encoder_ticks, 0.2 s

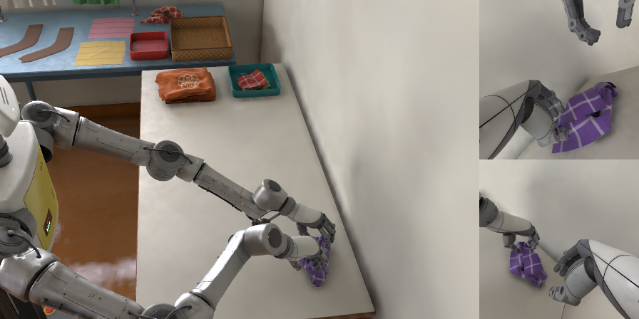R joints 65 44 -67 86 39 -54 58, 826 -163 130, 17 4 -98, 97 16 18, 30, tips 15 27 134, 25 74 136, 7 73 136, -11 74 132. L joints 70 9 -90 23 21 5 72, 918 -28 37, 41 -25 -88, -75 46 -48, 30, tips 15 -27 134, 25 -73 135, 7 -73 135, -11 -74 131. Torso joints 673. Base. Camera 498 -952 1288, 12 73 -68, 99 -14 2
2793,2553,1289,3028,2491,1435,2708,30,15,27,134,25,74,136,7,73,136,-11,74,132,2847,2151,1029,2307,2283,2101,2870,30,15,-27,134,25,-73,135,7,-73,135,-11,-74,131,673,0,0,2048

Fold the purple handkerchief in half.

2793,2553,1289,3028,2491,1435,2708,30,14,27,134,25,74,136,7,74,136,-11,74,132,2852,2134,993,2270,2317,2123,2873,23,16,-31,134,25,-70,135,7,-68,135,-11,-69,131,673,0,0,2048
